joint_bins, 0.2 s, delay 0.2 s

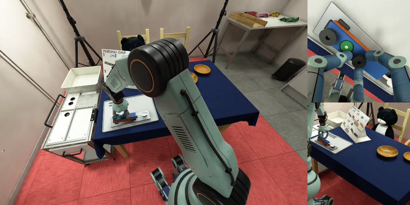R joints -17 29 96 -5 44 113, 479 157 72, 1 0 -100, -4 -100 0, 28, tips 0 -22 146, 19 11 147, -20 11 146. Torso joints 164. Camera 47 173 678, 55 -31 -78, -48 -87 0

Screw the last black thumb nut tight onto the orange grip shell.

128 128 128 129 128 35 54 128 128 128 128 128 128 128 128 128 128
